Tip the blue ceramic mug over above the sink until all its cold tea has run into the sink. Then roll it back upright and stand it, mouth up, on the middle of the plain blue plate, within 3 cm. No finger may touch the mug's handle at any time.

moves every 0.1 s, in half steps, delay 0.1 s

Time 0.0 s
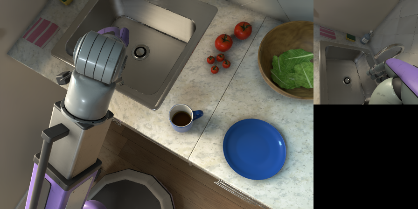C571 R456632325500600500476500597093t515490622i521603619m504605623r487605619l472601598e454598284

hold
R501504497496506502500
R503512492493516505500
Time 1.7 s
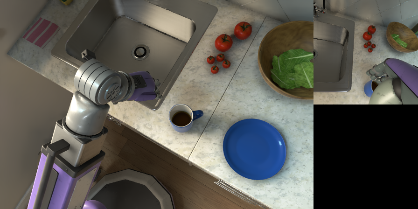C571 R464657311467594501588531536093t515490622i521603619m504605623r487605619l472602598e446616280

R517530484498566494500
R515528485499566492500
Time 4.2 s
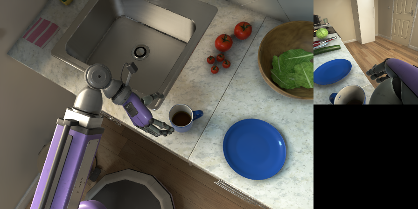C571 R482681304566573517525500403093t515490622i521603619m504605623r487605619l472602598e431653299

R534564499506512474500
R532562499505512472500
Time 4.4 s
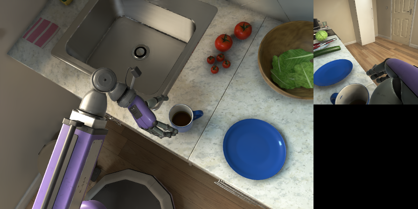C571 R487688303572567516521500402093t515490622i521603619m504605623r487605619l472602598e433663299

R530554500505510476500
R530548500504506483500
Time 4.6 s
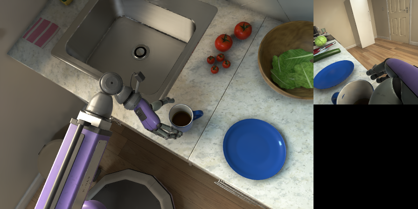C571 R489692303578561514518499402093t515490622i521603619m504605623r487605619l472602598e434667300

R524536501
R516522502501502497500
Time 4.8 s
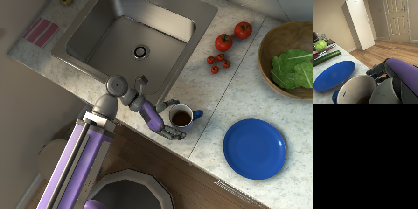C571 R493697303582556513516499401093t515490622i521603619m504605623r487605619l472602598e435673301

R509510501
hold
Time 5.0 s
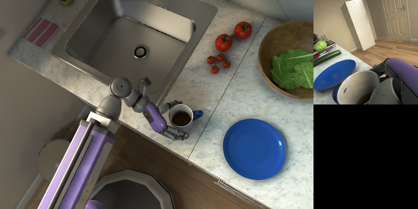C571 R495700303583554512515500401093t515490622i521603619m504605623r487605619l472602598e437676301

hold
hold
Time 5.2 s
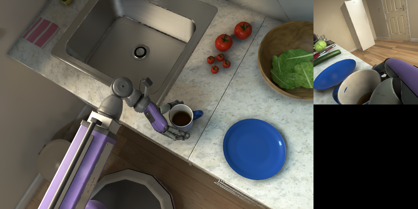C571 R495700303583554512515500401093t515490622i521603619m504605623r487605619l472602598e437676301

hold
Rt500502500i500499501m500498500r500498500l500499501
Rt500505500i500496501m500495500r500495500l500497502
Rm500495500r500495500
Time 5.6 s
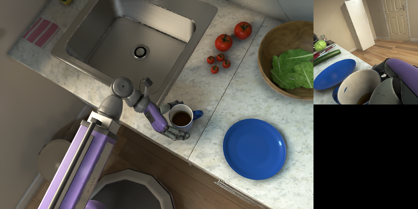C571 R495700303583555512515500401093t515491622i521603619m504604623r488604620l472601599e437676301

Rt500505500m500495500r500496500l500497502
Rt500505500m500495500r500496500l500496502
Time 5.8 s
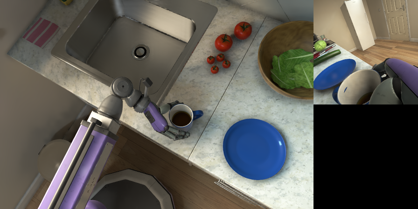C571 R495700303583555512515500401090t515495622i521600620m504600623r488600620l472599600e437676301

Rt500505500m500495500r500496500
Rt500499500i500498501m500495500r500496500l500497502
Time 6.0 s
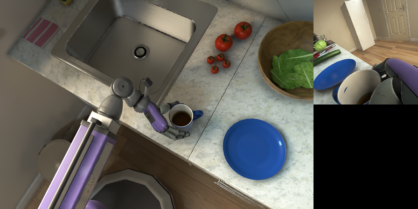C571 R495700303583555512515500401086t515497622i521599620m504597623r488598620l472596601e437676301

Rt500499500i500495502m500495500r500496500l501497501
Ri500501500m500495500r500496500l501497501
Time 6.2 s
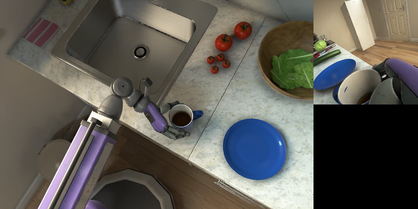C571 R495700303583555512515500401084t515497622i521598621m504594623r488595620l472594602e437676301

Ri500499500m500495500r500496500
Ri500496501m500495500r500496500l500501500
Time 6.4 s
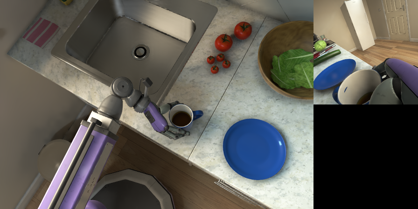C571 R495700303583555512515500401082t515497622i521598621m504590623r488592620l472592603e437676301

Ri500497501m500495500r500496500l500501500
Rm500495500r500496500l500499500
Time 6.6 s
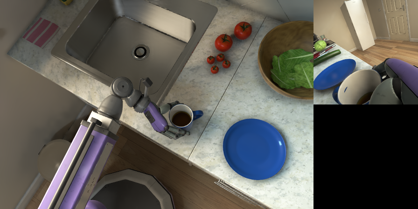C571 R495700303583555512515500401079t515497622i521595622m504588623r488590620l472593603e437676301

Ri500501500m500495500r500496500l500497501
Rt500508501i500497501m500498500l500496502
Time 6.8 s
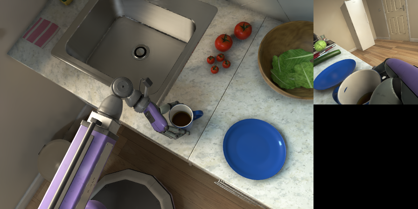C571 R495700303583555512515500401079t515497622i521595622m504585623r488587620l472591603e437676301

Rt501525500i500488502m500494499l500495502
Rt502540496i499480502m500490498
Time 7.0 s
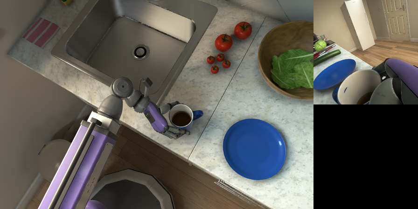C571 R495700303583555512515500401076t515498622i521594622m504585623r488586620l472589604e437676301

Rt502543494i499479501m500487498r500494500
Rt502544492i499478501m500484497
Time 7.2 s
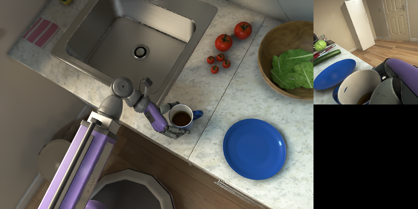C571 R495700303583554512515500401072t516500622i521590623m504585623r488586620l472587605e437676301

Ri500480501r500493500l500497501
Ri500482501
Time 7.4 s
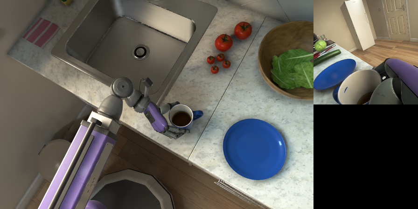C571 R495700303583555512515500401071t516501622i520589623m504584623r488585620l472586605e437676301

Rt501544492i500480501
hold
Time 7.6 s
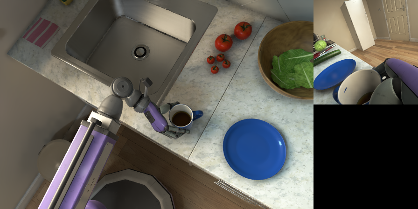C571 R495700303583554512515500401072t516501623i520591622m504584623r487585620l472584606e437676301

hold
R500488500
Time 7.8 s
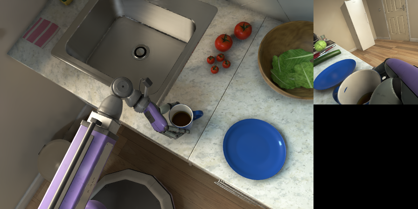C571 R495700303583554512515500401072t516500623i520591622m504584623r487585620l472584606e437676301

R498474501
R496454506
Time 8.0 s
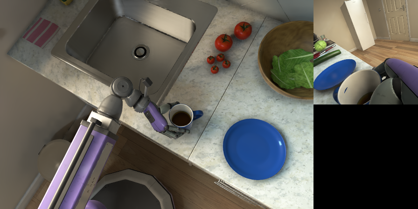C571 R495699303583555512515500401072t515500623i520590623m504584623r487585620l472584606e437676301

R490440513500498500500
R481434532500488500500
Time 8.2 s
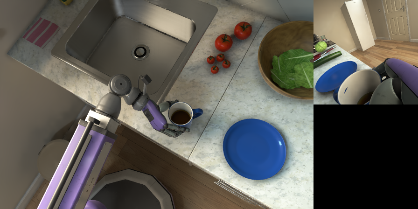C571 R494693305583555512515500401072t515500623i520590623m504584623r487585620l472584606e437670302

R473438548502478499500
R467454561502468499500
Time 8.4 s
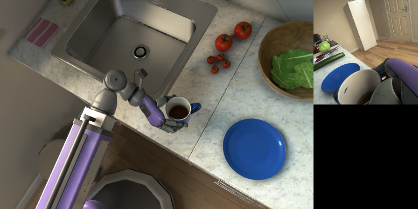C571 R492687309582555518522500402072t515500623i521590623m504584623r487585620l472584606e434665304

R466474564502464499500
R466490569499462498500
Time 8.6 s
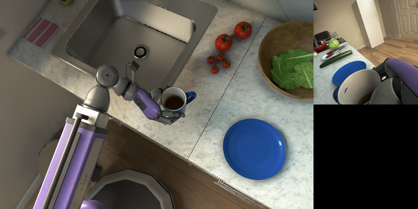C571 R489684314580555525530500405072t515500623i521590623m504584623r487585620l472584606e432664304

R465496571499460498500
R464502574500460500500
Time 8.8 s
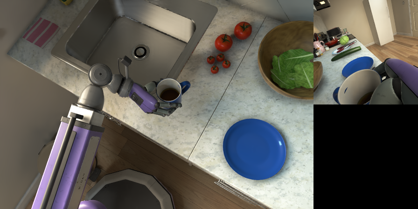C571 R485684324575555537545499411072t515500623i521590623m504584623r487585620l472584606e426663305

R460506575503458501500
R455510579502460499500
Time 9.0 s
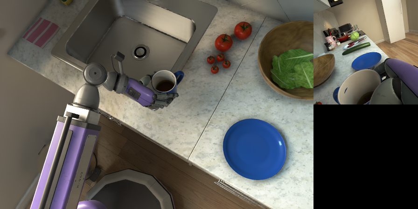C571 R483684330571555545554500416072t515500623i521590623m504584623r487585620l472584606e425663305

R453512585500460500500
R451512585493464499500
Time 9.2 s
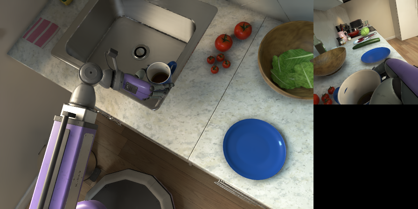C571 R477686340563554556567499426072t515500623i521590623m504584623r487585620l472584606e420665307

R450508584486466497500
R454504576478472494500
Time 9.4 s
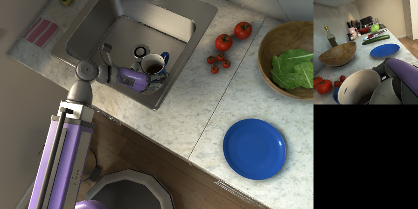C571 R473687347558556559573497432072t515500623i521590623m504584623r487585620l472584606e418665309

R458502570471478493500
R463500561468484492500
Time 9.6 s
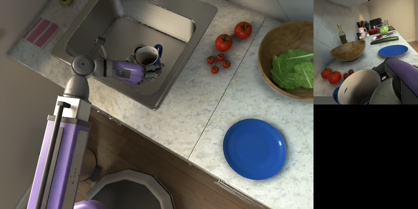C571 R468687356553561559579488440072t515500623i521590623m504584623r487585620l472584606e414666317

R466496553468488490500
R473494539470492491500
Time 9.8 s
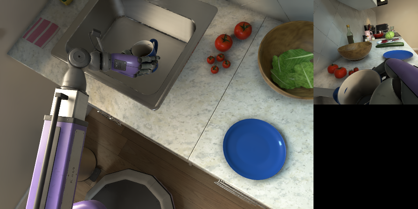C571 R465688362553566554581479446072t515500623i521590623m504584623r487585620l472584606e411666323

R478494531475494491500
R485496521480498493500
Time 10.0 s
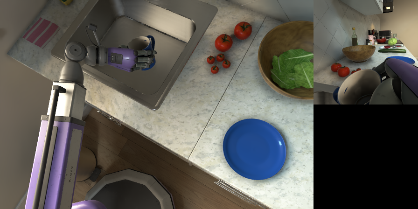C571 R462687365554569548581471450072t515500623i521590623m504584623r487585620l472584606e409665327

R489496515487498495500
hold
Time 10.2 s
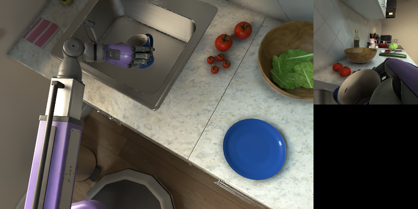C571 R461687367555571544581467452072t515500623i521590623m504584623r487585620l472584606e408666330

hold
R499496498500500500500
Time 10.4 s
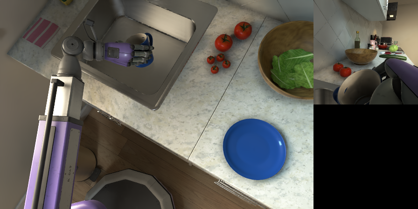C571 R461687367555571544581466452072t515500623i521590623m504584623r487585620l472584606e408666330

hold
hold
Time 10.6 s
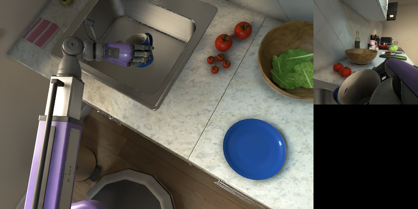C571 R461687367555571544581466452072t515500623i521590623m504584623r487585620l472584606e408666330

R501496497488500496500
R501494497477500492500i500481501m501485498
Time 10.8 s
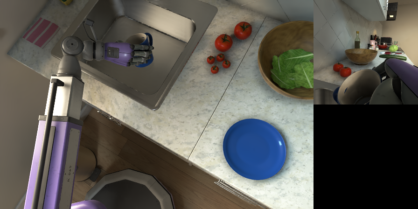C571 R461687367555571544581466452072t515500623i521590623m504584623r487585620l472584606e408666331

R499492498467500488500
R499492498463500485500
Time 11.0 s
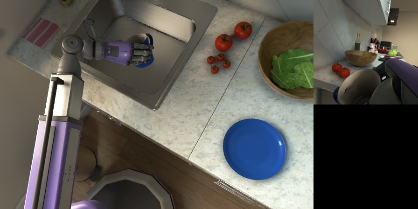C571 R461687367558573537580459456072t515500623i521590623m504584623r487585620l472584606e408666332

R498492501461500484500
R499494503461500484500
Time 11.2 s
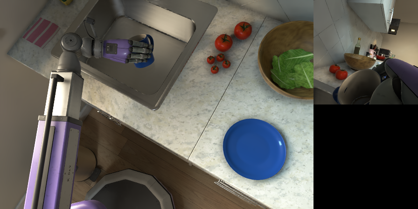C571 R461687366561574527578450462072t515500623i521590623m504584623r487585620l472584606e407667334

R498494505462500486500
R498496505462500486500
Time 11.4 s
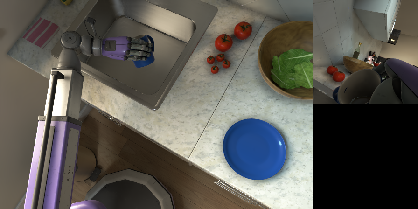C571 R461686367566574515574439471072t515500623i521590623m504584623r487585620l472584606e406669339

R496496506460500487500
R496496506461500484500
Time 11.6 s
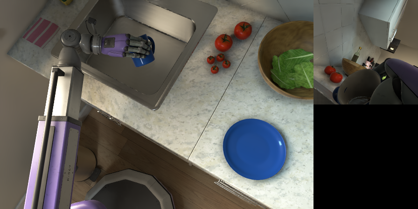C571 R461686367569572505571433480072t515500623i521590623m504584623r487585620l472584606e405670341

R497494508461500484500
R497494508461500484500
